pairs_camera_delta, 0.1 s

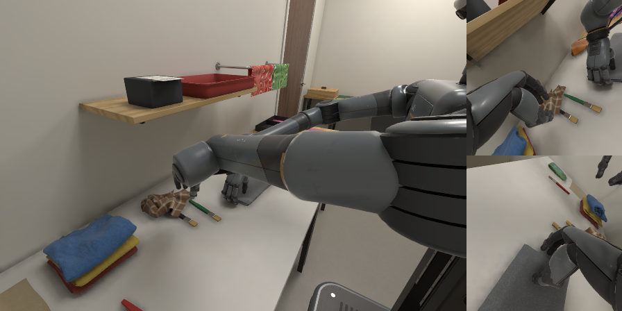R 25 163 848, 5 86 51, -59 44 -68, 52, tips 17 12 123, 27 81 125, 6 82 125, -16 81 121. L -125 99 611, -12 77 63, 38 62 -68, 24, tips 17 -26 124, 25 -67 124, 6 -67 125, -14 -67 121. Base. Camera 1317, 2 -90 -43

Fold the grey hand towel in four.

R: position x=+0 y=+3 z=+1 rotation rx=+0.0 ry=+0.0 rz=+0.1 grip=+1 thumb thumb_x=+0 thumb_y=+0 thumb_z=+0 index index_x=+0 index_y=+0 index_z=+0 middle middle_x=+0 middle_y=+0 middle_z=+0 ring ring_x=+0 ring_y=+0 ring_z=+0 | L: position x=+0 y=+0 z=+0 grip=+1 thumb thumb_x=+0 thumb_y=+0 thumb_z=+0 index index_x=+0 index_y=-1 index_z=+1 middle middle_x=+0 middle_y=+0 middle_z=+0 ring ring_x=+0 ring_y=+0 ring_z=+0 | base forward=+0 left=+0 turn_left=+0.0
